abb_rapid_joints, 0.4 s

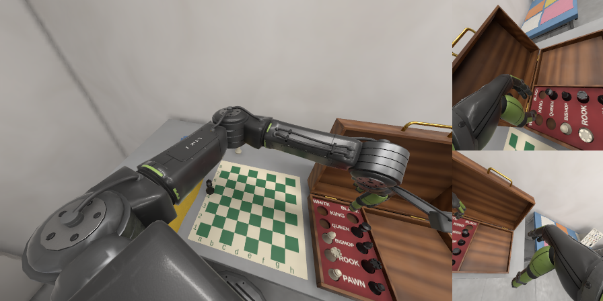R joints 104 78 -60 107 88 -99 28, 412 -396 350, 0 0 -100, 100 0 0, 96, tips 15 -12 123, 21 106 124, 4 106 125, -13 107 122, -28 104 102. L joints 88 7 -84 96 56 -75 59, 467 -125 149, 2 -1 -100, -84 54 -2, 34, tips 15 -22 124, 23 -71 126, 6 -71 125, -10 -40 66, -22 -39 59. Torso joints 344. Base. Head 37 43. Camera 88 47 538, 58 44 -68, 60 -80 0
T_ROB_R: MoveAbsJ [104.5,77.7,-60.3,106.8,87.7,-98.7,27.8], vmax, fine, tool0;
T_ROB_R: g_MoveTo 96.0;
T_ROB_R: Set_thumb [14.9,-12.0,123.1];
T_ROB_R: Set_index [21.1,105.6,124.2];
T_ROB_R: Set_middle [3.9,106.3,125.3];
T_ROB_R: Set_ring [-12.6,106.7,121.6];
T_ROB_R: Set_little [-28.1,104.4,102.2];
T_ROB_L: MoveAbsJ [87.9,7.1,-83.7,96.3,56.4,-75.3,58.6], vmax, fine, tool0;
T_ROB_L: g_MoveTo 33.9;
T_ROB_L: Set_thumb [14.9,-22.5,124.1];
T_ROB_L: Set_index [23.5,-71.4,125.7];
T_ROB_L: Set_middle [6.2,-71.3,125.4];
T_ROB_L: Set_ring [-9.5,-40.3,65.7];
T_ROB_L: Set_little [-21.6,-39.0,59.1];
Set_torso [343.8];
Set_base [0.0,0.0,0.0];
Set_head [37.1,43.1];

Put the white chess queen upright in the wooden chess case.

T_ROB_R: MoveAbsJ [104.5,77.7,-60.3,106.8,87.7,-98.7,27.6], vmax, fine, tool0;
T_ROB_L: MoveAbsJ [88.5,23.2,-81.6,111.7,60.8,-76.6,56.8], vmax, fine, tool0;
T_ROB_L: g_MoveTo 33.7;
T_ROB_L: Set_thumb [14.8,-23.1,124.1];
T_ROB_L: Set_index [23.4,-71.5,125.8];
T_ROB_L: Set_middle [6.2,-72.0,125.3];
T_ROB_L: Set_ring [-9.6,-40.4,65.8];
T_ROB_L: Set_little [-21.2,-39.2,58.8];
Set_base [0.0,-0.1,0.0];
